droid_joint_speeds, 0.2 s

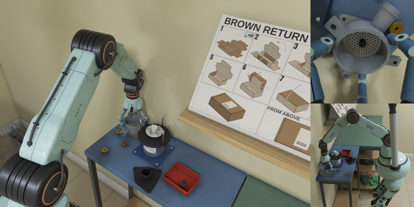R joints -16 42 88 -3 43 -76, 529 153 57, 0 0 -100, -7 100 0, 91, tips 0 -55 147, 47 26 147, -46 26 146. Torso joints 291. Base. Camera -158 -442 834, 66 46 -59, 59 -81 4

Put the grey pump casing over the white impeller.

[-0.02, -0.34, -0.01, 0.01, 0.35, -0.01, 0.46, 0.000, 0.000, 0.000, 0.000, 0.000, 0.000, 0.000, 0.000, 0.000, 0.000, 0.000, 0.000, 0.00]
